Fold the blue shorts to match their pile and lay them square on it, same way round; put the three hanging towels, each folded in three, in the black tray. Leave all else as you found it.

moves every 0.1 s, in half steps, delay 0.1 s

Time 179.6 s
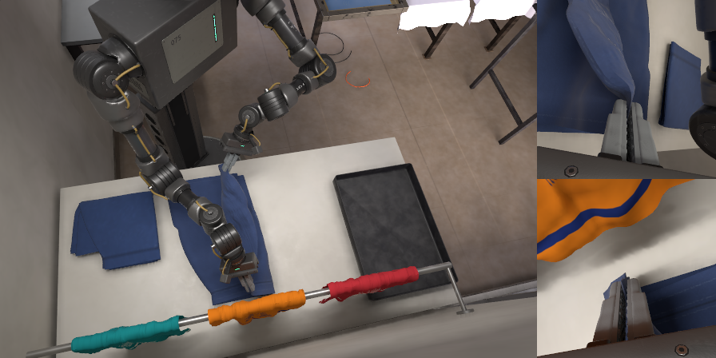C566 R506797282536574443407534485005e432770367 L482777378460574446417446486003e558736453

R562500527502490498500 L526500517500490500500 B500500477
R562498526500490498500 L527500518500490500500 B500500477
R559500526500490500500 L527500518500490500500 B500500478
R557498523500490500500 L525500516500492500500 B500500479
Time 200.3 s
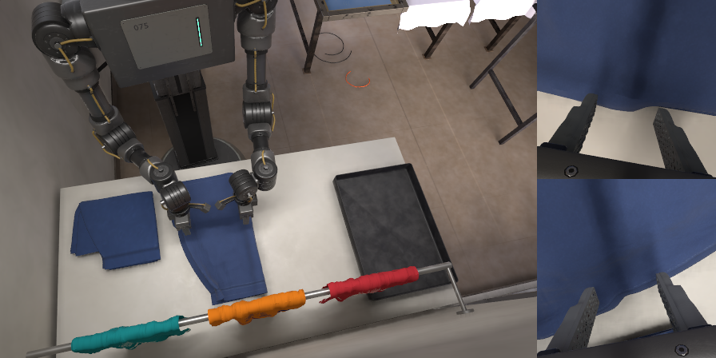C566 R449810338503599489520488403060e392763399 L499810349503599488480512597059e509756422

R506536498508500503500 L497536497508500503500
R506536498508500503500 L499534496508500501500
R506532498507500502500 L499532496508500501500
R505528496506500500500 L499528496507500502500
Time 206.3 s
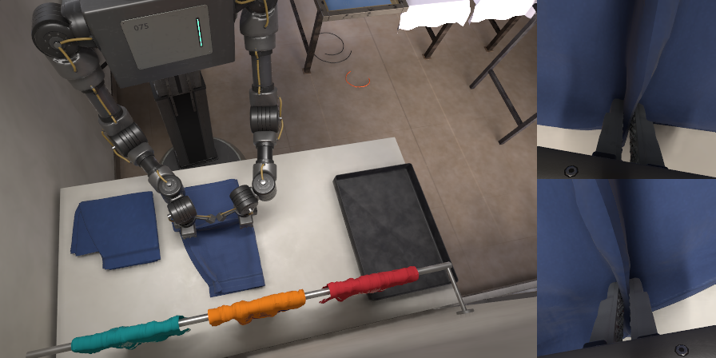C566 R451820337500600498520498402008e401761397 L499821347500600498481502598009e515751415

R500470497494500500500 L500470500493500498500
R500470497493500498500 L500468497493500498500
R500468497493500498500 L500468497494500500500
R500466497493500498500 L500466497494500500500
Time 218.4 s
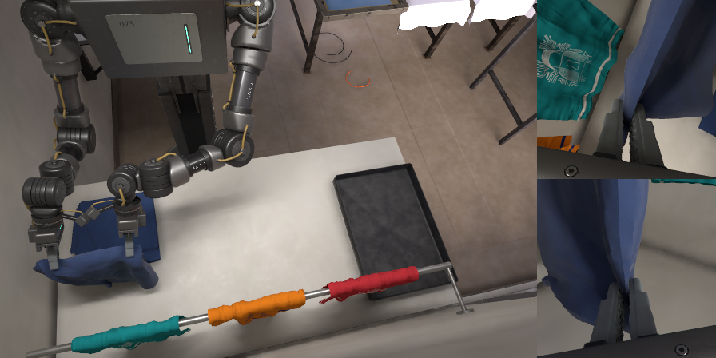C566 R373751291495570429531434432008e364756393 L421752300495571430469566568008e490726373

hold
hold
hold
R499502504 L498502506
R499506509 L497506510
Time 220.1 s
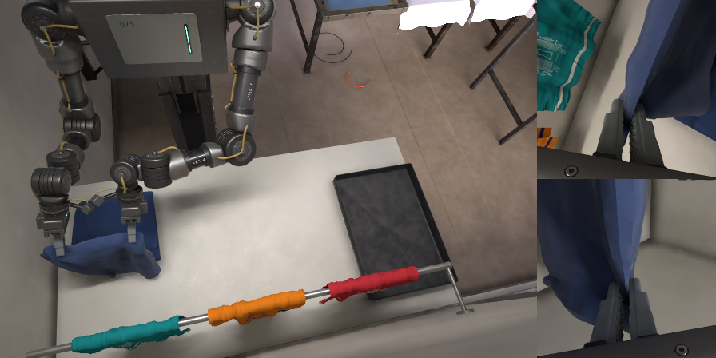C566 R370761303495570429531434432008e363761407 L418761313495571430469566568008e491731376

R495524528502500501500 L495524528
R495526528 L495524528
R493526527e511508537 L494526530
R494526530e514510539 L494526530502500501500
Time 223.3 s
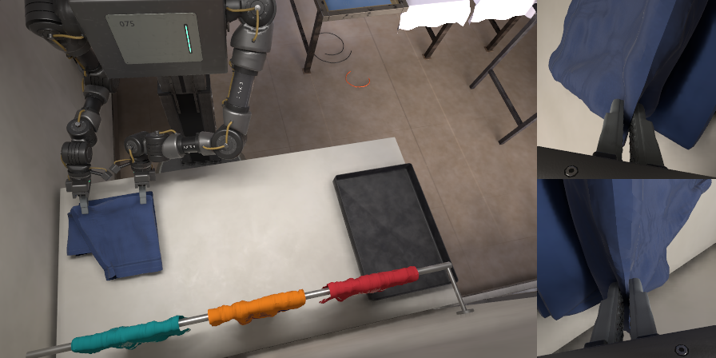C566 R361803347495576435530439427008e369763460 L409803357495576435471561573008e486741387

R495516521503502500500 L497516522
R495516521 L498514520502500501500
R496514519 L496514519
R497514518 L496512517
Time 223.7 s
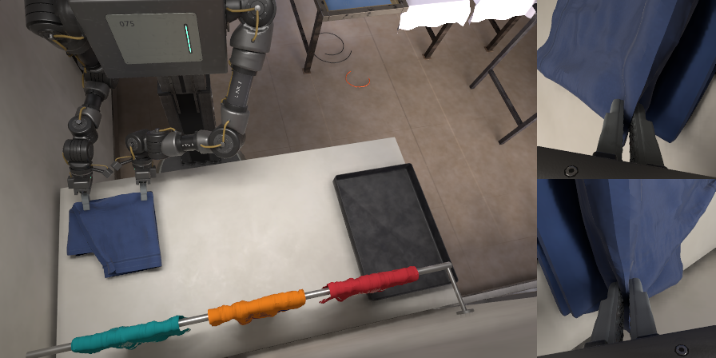C566 R360806351495576436529440426008e369761464 L408807361495576435471561574008e485742389

R497510515 L497510515501500498500
R496510512 L500510514503500500500
R499508509 L499508512
R500506507 L500506507
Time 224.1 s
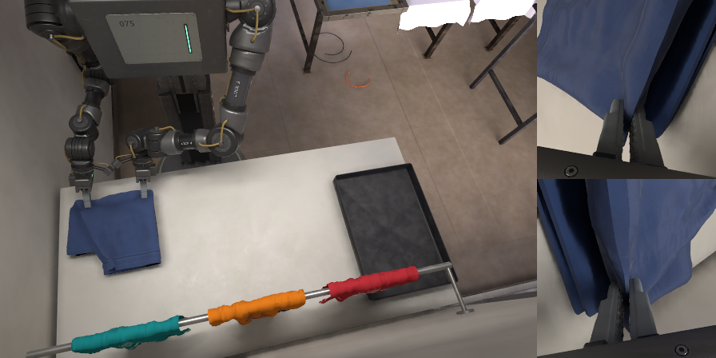C566 R360809354495576436529440426008e368760467 L408809365495577436471560574008e483743390

R499502504502500501500
hold
hold
hold
R499502502 L500502503
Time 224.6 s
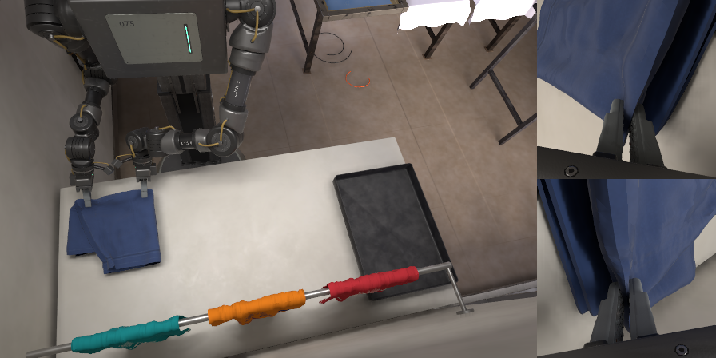C566 R360809355494577436529440425008e368760467 L407809365495577436471560575008e483743391

R499504504 L499504504
R498506506 L498506506
R498508506 L500508507
R498508506 L500506507
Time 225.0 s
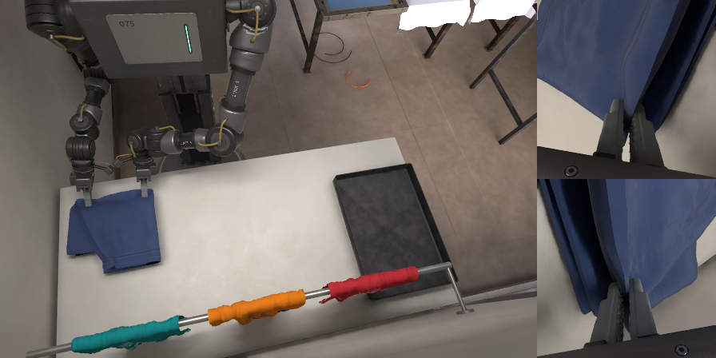C566 R360810356494577436529440425008e368760468 L407810366495577436471560574008e483743391

R500506507500500500506 L500504507500500500510
R498502506 L498502506500500500505
R499500504500500500516 L498500506500500500519
R499498504 L498498506
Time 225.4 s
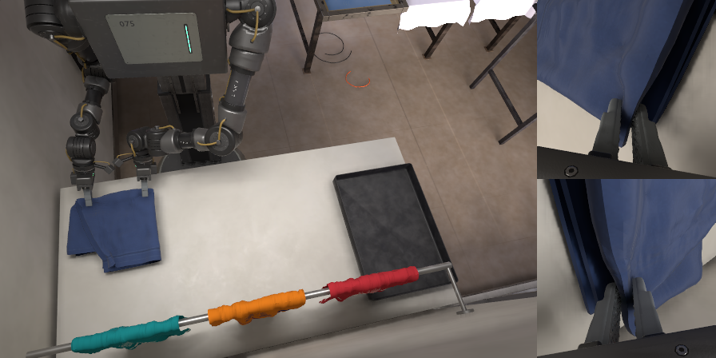C566 R359811357495577436529440425021e368759469 L407811367495577436471560574018e482744391

R501496506500500500514 L498496506500500500521
R498496506 L500496507
R500496507 L500496507
R499494509 L501494508502500501503
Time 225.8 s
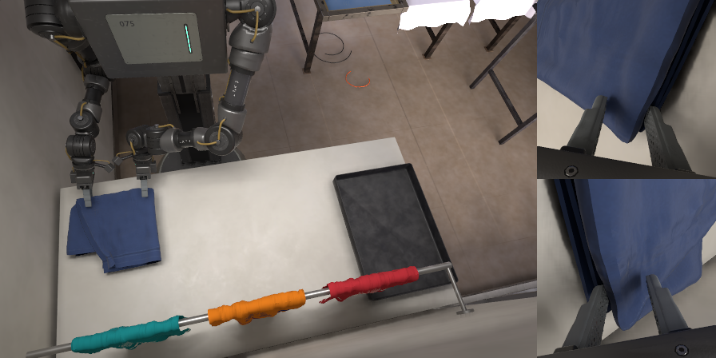C566 R359811358494577436529440425041e368759470 L407811368495577436471560574040e482744392

R499490512503500500505 L499490512503500502505
R500484514504500501500 L500486514504500501500
R503482517504500501500 L500482517504502501503
R503478517504502501500e510496510 L503480517504502501500
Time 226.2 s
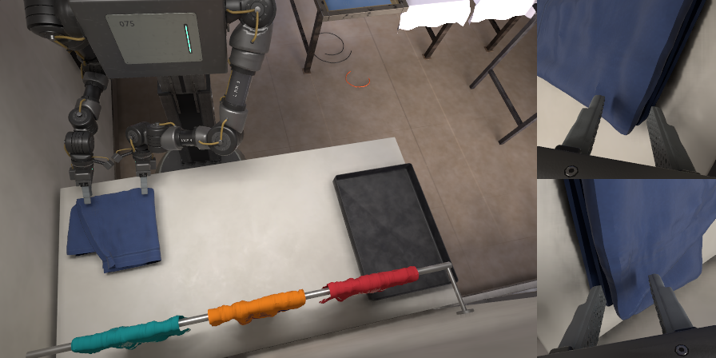C566 R359808361494578438529442424046e367758472 L407808371494578438471558576048e483745393

R503476517506502502505e511498508 L504476515504502501500
R504474512506502502500e507498505 L504474512504500501500
R504474508504500501500e503500502 L503474510504500501500
R505472503504500501500e504502498 L505472503504500501500
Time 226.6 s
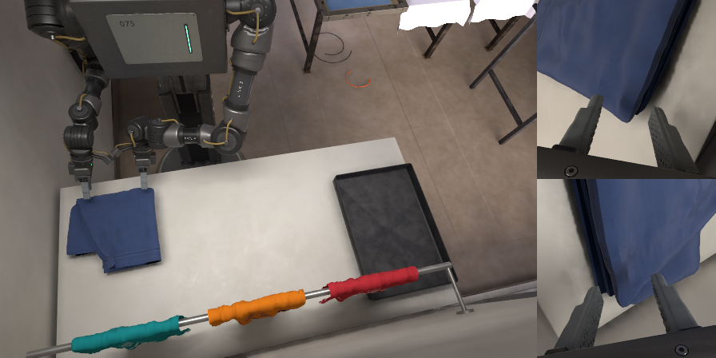C566 R360803364493580441529445422051e369757474 L407803374493580441471555578048e486747394

R507470500e506504495 L507470497504502501503
R511464495503502500500 L510466497
R512462494503502500500 L512462494502500501500
R512462494 L512462494502500501500
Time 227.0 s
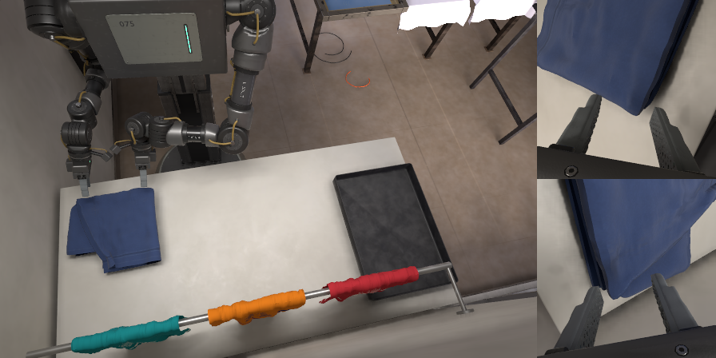C566 R361796364492582443528447420051e370758473 L409797374492582443472553580051e489749397

R509466494502500501500 L509466494
R506472495502500501500 L508472496503500500500
R505480496 L506478495
R504490498 L504490498
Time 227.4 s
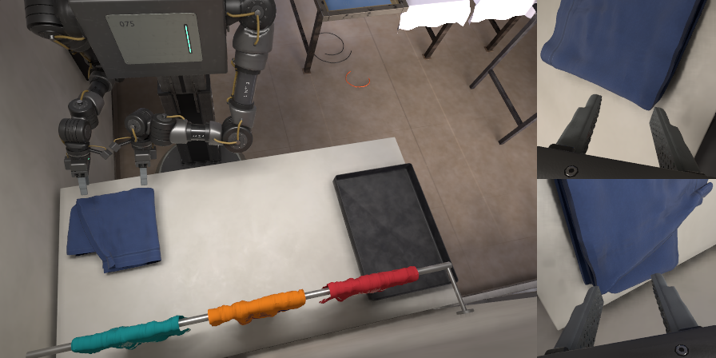C566 R363790362492582444528448420051e374760470 L411790373492583445472551581051e492751399

hold
hold
R499500502
hold
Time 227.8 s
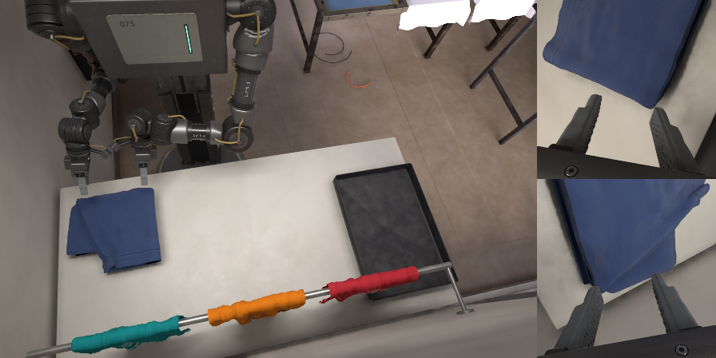C566 R363789362492582444528448420051e378760469 L411789373492583445472551581051e492752400

hold
B501500500
B510500505
B525500513
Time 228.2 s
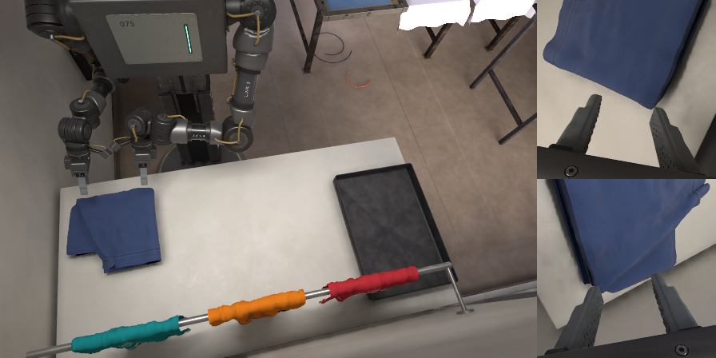C566 R363789362492582444528448420051e378760469 L411789372492583444472552581051e492752400

R502502494503500500500 B539501521
B546501525
L506504489 B544501523
R501500498 B534501517
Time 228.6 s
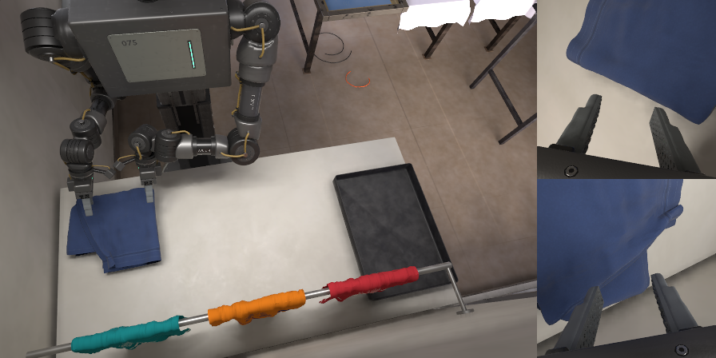C566 R372789340496583444533449421051e379760450 L419789353496583444467551579051e497752388

L498496512 B518500509
hold
hold
hold
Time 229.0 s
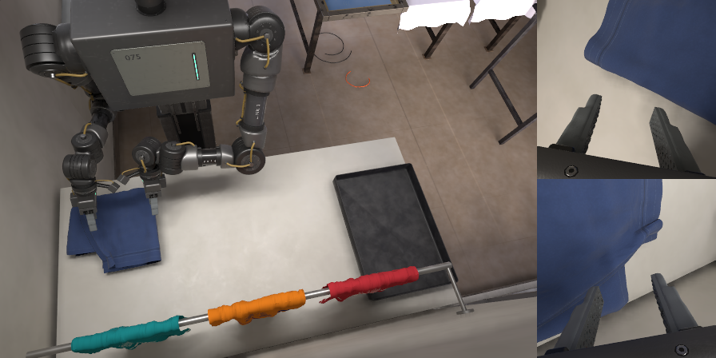C566 R376789332497583444535449422051e380760439 L423789347497583444465551578051e501752381

hold
hold
hold
hold
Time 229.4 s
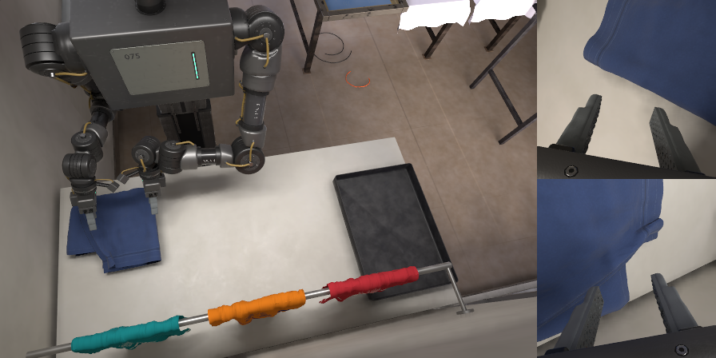C566 R376789332497583444535449422051e380760439 L423789346497583444465551578051e501752381

hold
hold
hold
R503500490497502497500e479502497 L506500490499500502500
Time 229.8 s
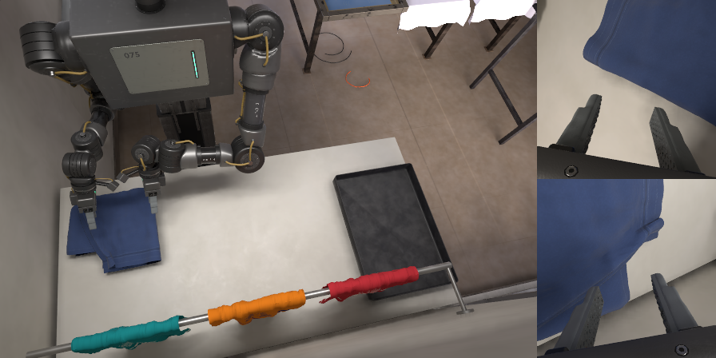C566 R376789333497583444535448422051e380760439 L422789347497583444465551578051e501752381

R507498482494502495500e460502492 L510498482496500505500
R509498477492502494500e461502488 L512498476495498506500
R513496472489502491500e473502488 L512500473496498507500
R516496469487504491500e486504488 L517500467495498509500
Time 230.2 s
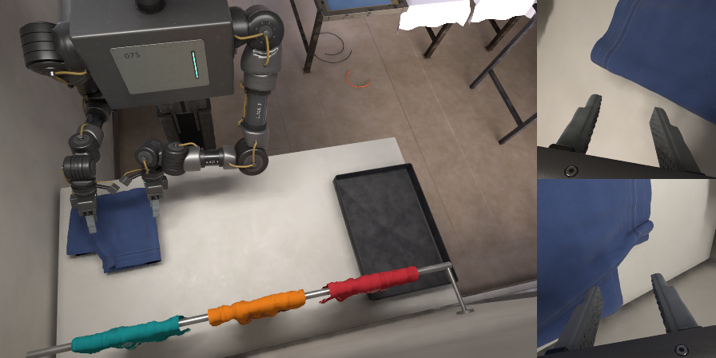C566 R377788329499580440532444424051e374760438 L424789343495581442463552576051e503751379

R517496465487504491500e495504488 L520500464495498509497
R517496462485504490500 L520498462492500509500
R517496459483506489500 L519498459492500509500
R518496457485506487500 L521498457492498509500
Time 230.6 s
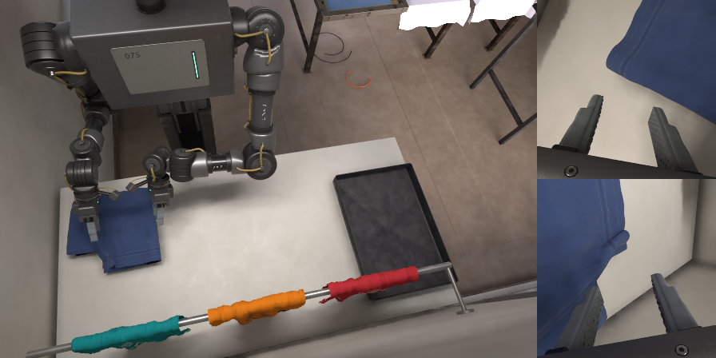C566 R381788321503573432525434429051e373761435 L428789335490578438459553574048e510747374

R519494456485506487497 L522498456492498512500
R518494455485506487500 L523498454492498512500
R519496456485506487500 L525498453492498512500
R520496454486506486500 L523500454492498512500
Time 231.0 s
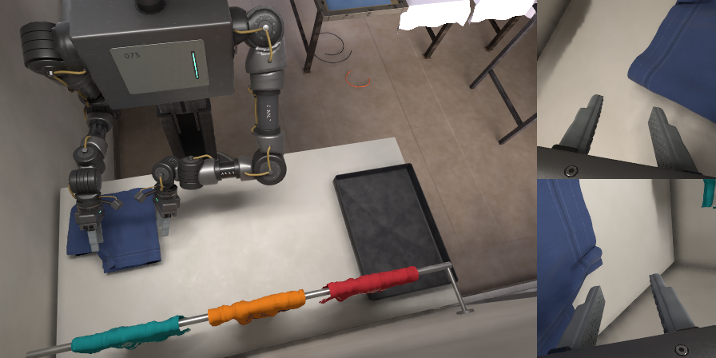C566 R384787311506565424515425436048e376763430 L433788326485573434453554570048e517740366

R520496454488506487500 L523500454491498511500
R518496455490506487500 L522498456491498511500
R516498456493506486500 L523498454492498512500
R517498459495504485500 L524498457492498512500
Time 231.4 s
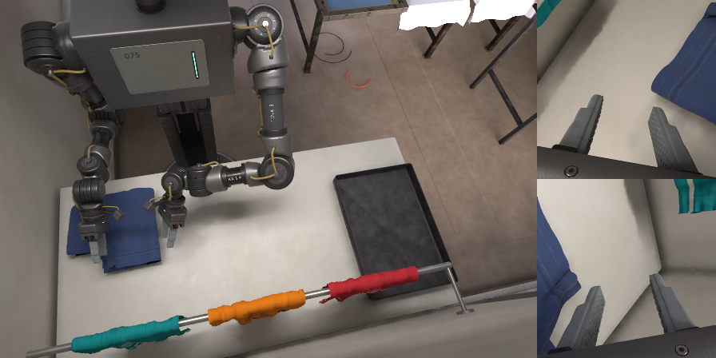C566 R388786302509558419505419442048e379764424 L438788316480568429447554566048e523730358

R517498459496504486500e516506463 L522498458492498509500
R515498460500504484500 L521498457492498509500
R515500460501504483500 L521498457492498512500
R517500459503502479500 L522498456492498512500e512474486
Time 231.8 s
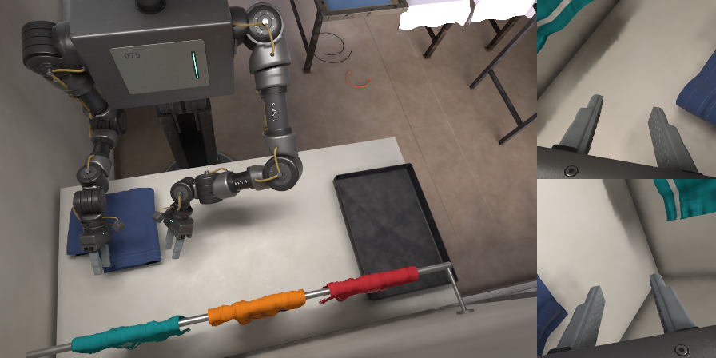C566 R392786293513556418493418443048e382766416 L442788307477562425442553562048e526724354

R516500456504498474500 L523498454491498511500
R516500456505496473500 L523498454491498511500
R516502456505496470500 L525498453491498511500
R516500456506496468500 L526498451492498512500
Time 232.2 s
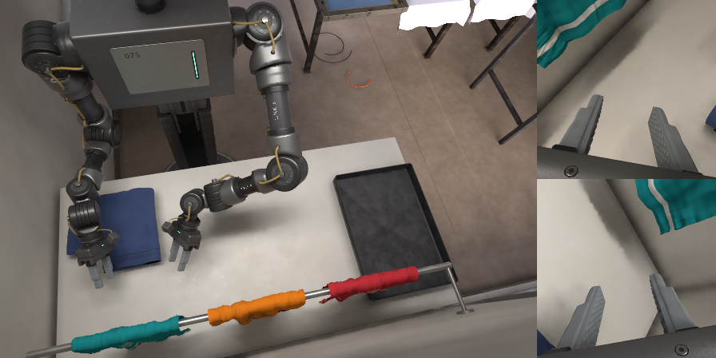C566 R395786284523554419479422441048e379766405 L447788297473555421437552558048e528720352

R516500456506494465500 L526498451491498513500
R516500456506492465500 L525498453491498513500e506498500
R515502458506492465500 L523500454491498511500
R514500459504492467500 L522498456491498511500
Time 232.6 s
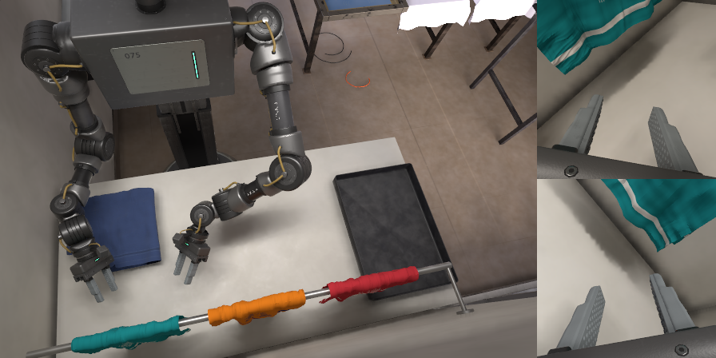C566 R399786274540550423463432437048e375765392 L452787287469547417432549554048e531720353

R514500462504492467497 L522500459492498509497
R513500466505492470497 L520498462492498509500
R513500469505494473500 L519498466494498510500
R511500472505494475500 L516498469495498509500e494502500
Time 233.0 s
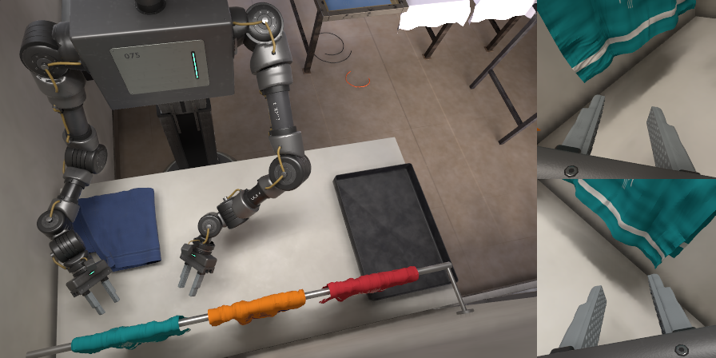C566 R402787266555541427452444432045e371763380 L457787278467540415427547550045e531721354

R508500475504494480500 L515498473495498506500
R507500480503496484500 L510498479496500505500
R505500485502498488500 L507500485497500503500
hold
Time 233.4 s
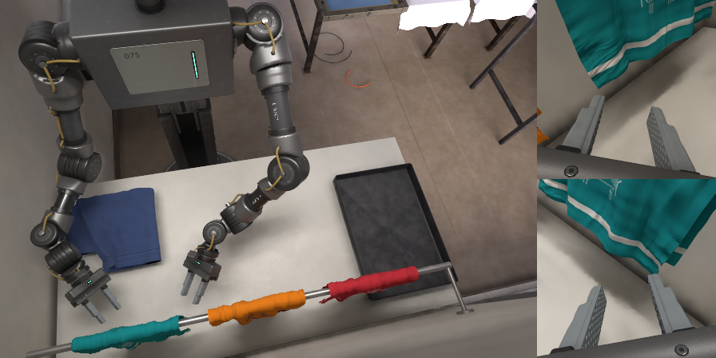C566 R404787261562535430447453429045e370759372 L459787273466536413425545548045e530722354

R501498498500500497500 L501500498
hold
hold
hold
hold
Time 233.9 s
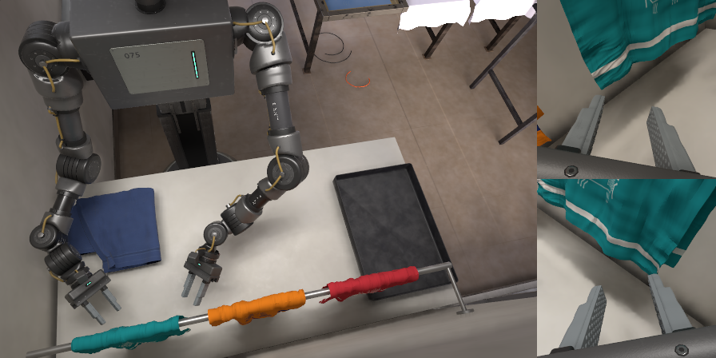C566 R404787261563534430446454429045e369759370 L460787272466536413425545548045e529722354

R502502501
hold
hold
R500500500
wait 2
R498498493 L504494495
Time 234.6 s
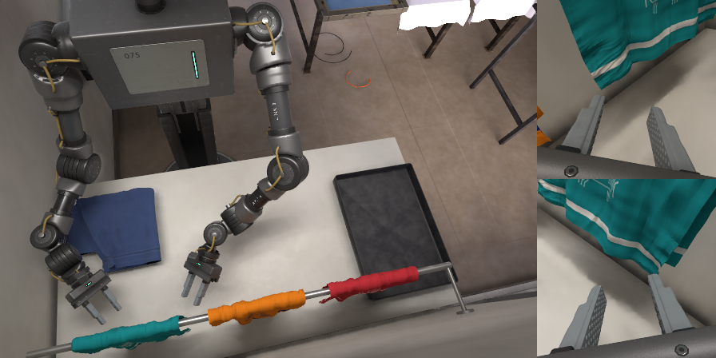C566 R404787261563534430446454429045e370759370 L460787272466536413425545548045e529722354

R498496487500500500497e503496484 L506490490500500500497
R496494483e501494480 L509486484
R496496480e498492480 L511486481
R494494476 L511484478
